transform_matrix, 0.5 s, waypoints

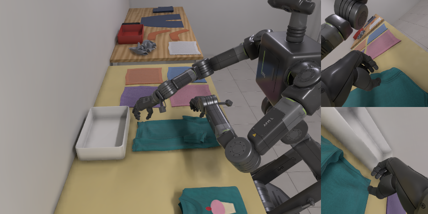R 622 -112 68, 10 -29 -95, 99 -2 11, 29, tips 14 25 124, 22 69 125, 4 68 126, -12 68 122, -27 70 109. L 329 -124 78, 5 -32 -95, -7 94 -32, 23, tips 14 -28 124, 21 -66 126, 3 -66 126, -13 -66 122, -28 -68 109. Base. Camera 535 998 823, 0 -85 -53, -100 2 -3
right matrix: 0.046 0.994 0.100 0.622 0.958 -0.016 -0.286 -0.112 -0.283 0.109 -0.953 0.068; gripper: 0.029; thumb: 0.014 0.025 0.124; index: 0.022 0.069 0.125; middle: 0.004 0.068 0.126; ring: -0.012 0.068 0.122; little: -0.027 0.070 0.109
left matrix: -0.997 -0.068 0.049 0.329 -0.080 0.944 -0.320 -0.124 -0.025 -0.323 -0.946 0.078; gripper: 0.023; thumb: 0.014 -0.028 0.124; index: 0.021 -0.066 0.126; middle: 0.003 -0.066 0.126; ring: -0.013 -0.066 0.122; little: -0.028 -0.068 0.109
base: 0.000 0.000 0.000

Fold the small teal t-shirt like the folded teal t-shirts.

right matrix: -0.003 1.000 0.010 0.621 1.000 0.004 -0.005 -0.145 -0.005 0.010 -1.000 0.048; gripper: 0.027; thumb: 0.015 0.026 0.124; index: 0.021 0.068 0.125
left matrix: -0.999 0.032 0.004 0.335 0.032 0.999 0.005 -0.162 -0.004 0.005 -1.000 0.054; gripper: 0.022; thumb: 0.015 -0.028 0.125; index: 0.021 -0.065 0.126; middle: 0.004 -0.065 0.126; little: -0.027 -0.068 0.109
